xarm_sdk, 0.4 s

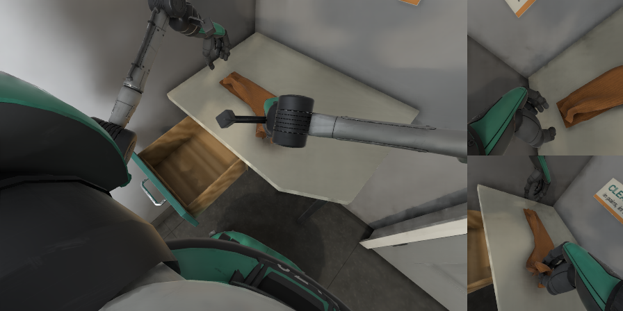R 411 133 835, 5 3 -100, 91 41 6, 4, tips 16 41 122, 21 60 125, 4 60 125, -12 58 122, -27 60 110. L 572 385 852, 0 0 -100, -98 20 0, 40, tips 15 -19 124, 21 -74 125, 4 -75 125, -12 -75 121, -28 -77 110. Base. Camera 121 37 1262, 39 29 -88, 50 -87 -7
right.set_servo_cartesian([411.2, 132.6, 835.0, 176.8, -0.6, 114.5])
right.set_gripper_position(35)
right.move_thumb(16.0, 41.0, 121.6)
right.move_index(21.0, 59.6, 124.6)
right.move_middle(4.0, 60.4, 124.6)
right.move_ring(-12.5, 58.5, 121.9)
right.move_little(-27.4, 59.9, 109.7)
left.set_servo_cartesian([571.5, 384.6, 852.0, -180.0, -0.1, -101.4])
left.set_gripper_position(353)
left.move_thumb(15.0, -19.4, 124.1)
left.move_index(21.1, -74.0, 125.4)
left.move_middle(4.0, -74.5, 125.1)
left.move_ring(-12.4, -74.7, 121.3)
left.move_little(-27.6, -77.1, 109.6)
base.move(0.0, 0.0, 0.0)

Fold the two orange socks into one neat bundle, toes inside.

right.set_servo_cartesian([411.9, 133.3, 840.7, 176.9, -0.5, 114.6])
right.set_gripper_position(0)
right.move_thumb(17.1, 52.0, 118.5)
right.move_index(20.9, 50.1, 122.3)
right.move_middle(4.7, 53.7, 122.9)
right.move_ring(-12.5, 53.2, 122.0)
right.move_little(-27.6, 55.1, 109.7)
left.set_servo_cartesian([571.8, 384.4, 851.5, -180.0, -0.1, -101.4])
left.set_gripper_position(351)
left.move_thumb(15.2, -19.4, 124.0)
left.move_index(21.1, -74.2, 125.7)
left.move_middle(3.9, -74.3, 125.1)
left.move_ring(-12.4, -74.3, 121.3)
left.move_little(-27.5, -77.3, 109.6)
base.move(0.2, -0.1, 0.0)
